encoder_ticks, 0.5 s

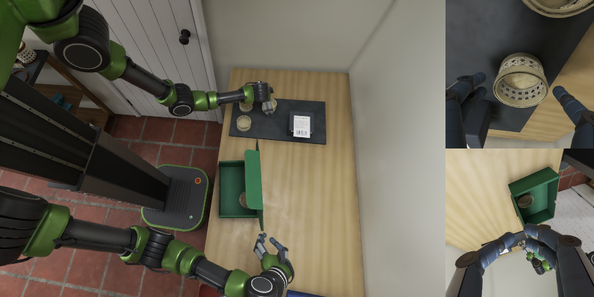R joints 10 24 91 29 -87 -166, 618 -185 1079, -18 57 -80, -97 4 25, 13, tips 0 -16 145, 12 14 146, -12 15 146. L joints 22 19 64 -40 -62 -84, 597 482 855, 31 4 -95, -14 99 0, 96, tips 0 57 145, 12 -56 147, -12 -56 147. Torso joints 752. Base. Camera 532 -165 1881, -13 33 -93, 99 15 -9
2161,2323,3079,2382,1054,164,13,0,-16,145,12,14,146,-12,15,146,2295,2261,2774,1592,1346,1096,96,0,57,145,12,-56,147,-12,-56,147,752,0,0,2048

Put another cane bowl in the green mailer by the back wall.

2161,2323,3078,2383,1054,163,14,0,-16,145,12,14,146,-12,15,146,2294,2275,2726,1579,1371,1122,97,0,58,145,12,-56,147,-12,-56,147,752,0,0,2048
